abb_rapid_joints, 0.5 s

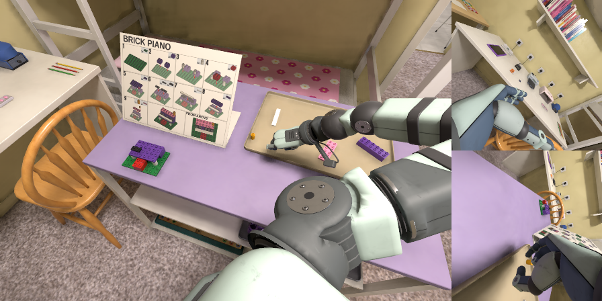R joints 54 136 92 133 15 -12 -136, 248 -467 61, 23 -32 -92, 76 65 -4, 11, tips 14 23 91, 14 57 92, 5 37 63, -8 33 55. L joints 150 38 -21 141 -67 50 17, 500 260 257, 78 -62 9, -61 -73 31, 81, tips 13 10 103, 18 -89 104, 3 -89 105, -11 -90 102. Torso joints 625. Base. Head -47 53. Camera 101 -55 589, 41 -44 -80, -74 -68 0
T_ROB_R: MoveAbsJ [53.7,136.5,91.8,133.1,14.8,-11.7,-135.6], vmax, fine, tool0;
T_ROB_R: g_MoveTo 11.3;
T_ROB_R: Set_thumb [13.9,22.6,90.9];
T_ROB_R: Set_index [14.2,56.5,91.8];
T_ROB_R: Set_middle [5.5,36.5,62.5];
T_ROB_R: Set_ring [-8.4,33.5,55.1];
T_ROB_L: MoveAbsJ [149.6,38.4,-20.6,141.3,-66.9,49.7,17.3], vmax, fine, tool0;
T_ROB_L: g_MoveTo 80.6;
T_ROB_L: Set_thumb [12.6,10.3,103.3];
T_ROB_L: Set_index [17.8,-89.0,104.3];
T_ROB_L: Set_middle [3.3,-89.5,105.3];
T_ROB_L: Set_ring [-10.6,-90.1,102.1];
Set_torso [624.5];
Set_base [0.0,0.0,0.0];
Set_head [-47.4,53.2];

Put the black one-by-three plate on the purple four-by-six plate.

T_ROB_R: MoveAbsJ [44.4,143.0,86.1,118.8,16.6,-34.1,-147.6], vmax, fine, tool0;
T_ROB_R: g_MoveTo 11.2;
T_ROB_R: Set_thumb [13.8,22.7,90.9];
T_ROB_R: Set_index [13.8,57.1,91.8];
T_ROB_R: Set_middle [5.5,36.6,61.9];
T_ROB_R: Set_ring [-8.4,34.0,54.8];
T_ROB_L: MoveAbsJ [149.5,38.4,-20.5,141.3,-66.9,49.7,17.2], vmax, fine, tool0;
Set_base [0.0,-0.2,0.0];
Set_head [-47.3,53.2];
